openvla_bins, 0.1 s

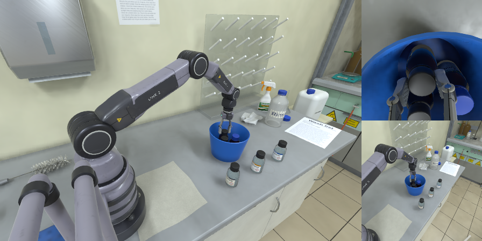R 221 51 861, 0 86 51, 99 -6 11, 34. Camera 591, 0 -86 -51

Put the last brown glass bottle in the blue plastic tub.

128 128 128 128 128 128 172
